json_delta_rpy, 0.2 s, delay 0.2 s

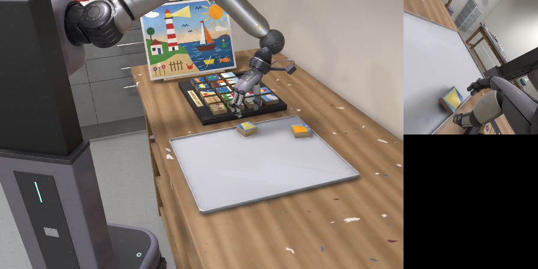R 117 -550 68, 1 0 -100, -74 67 0, 51, tips 12 7 104, 20 71 105, 6 71 106, -9 34 55. Base. Camera -925 -725 610, 83 25 -51, 26 -96 -5

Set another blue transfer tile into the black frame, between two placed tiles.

{}
